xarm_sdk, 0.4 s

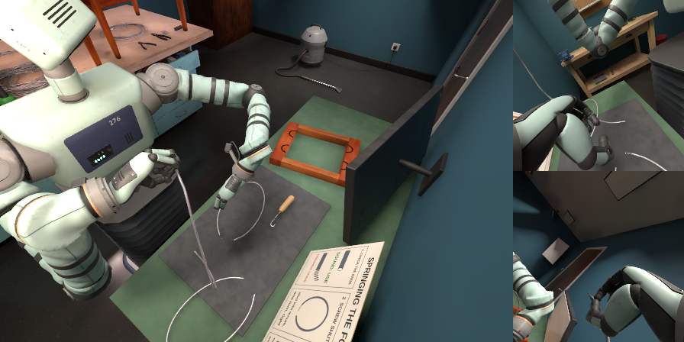R 428 -16 488, 24 76 -61, 23 56 79, 0, tips 16 32 90, 16 43 92, 6 38 53. L 399 104 206, -30 -5 -95, -17 99 0, 10, tips 14 -23 90, 14 -55 92, 6 -37 62. Base. Camera 720 -182 834, -37 54 -76, 82 58 1
right.set_servo_cartesian([427.8, -15.8, 487.8, 127.4, -2.4, 160.9])
right.set_gripper_position(0)
right.move_thumb(15.5, 32.1, 90.2)
right.move_index(15.9, 42.7, 92.3)
right.move_middle(5.6, 38.3, 52.6)
left.set_servo_cartesian([398.9, 103.8, 206.5, -179.8, -17.8, -170.3])
left.set_gripper_position(104)
left.move_thumb(14.3, -23.5, 90.4)
left.move_index(14.4, -55.3, 91.7)
left.move_middle(5.6, -36.5, 62.0)
base.move(0.0, 0.0, 0.0)

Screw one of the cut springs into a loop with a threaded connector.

right.set_servo_cartesian([442.7, -16.9, 423.8, 123.5, -2.2, 155.5])
right.set_gripper_position(2)
right.move_thumb(16.5, 43.2, 84.2)
right.move_index(18.9, 30.8, 83.3)
left.set_servo_cartesian([396.5, 97.1, 199.2, -179.8, -17.8, -170.3])
left.set_gripper_position(106)
left.move_thumb(14.3, -23.4, 90.4)
left.move_index(14.9, -56.2, 92.1)
left.move_middle(5.7, -36.6, 62.1)
base.move(0.0, 0.1, 0.0)
